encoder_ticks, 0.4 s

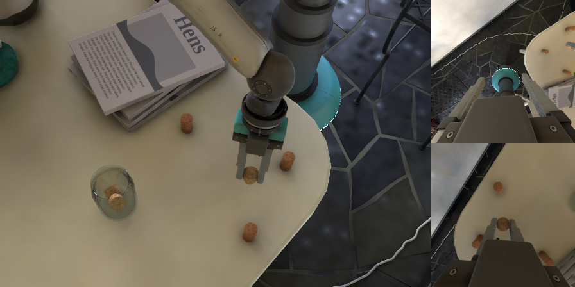R joints 85 62 -116 94 70 -54 75, 431 -346 828, 20 -12 -97, -54 -84 -1, 26. L joints 101 19 -85 91 101 -98 74, 401 -2 1087, 0 0 -100, 0 -100 0, 80. Torso joints 275. Camera 736 -559 1615, -43 20 -88, 35 93 4
3010,2751,724,3113,2841,1434,2899,26,3196,2259,1076,3084,3193,935,2886,80,275

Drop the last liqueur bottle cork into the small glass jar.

3054,2893,754,3103,2907,1402,2737,0,3194,2260,1075,3086,3190,938,2887,80,277
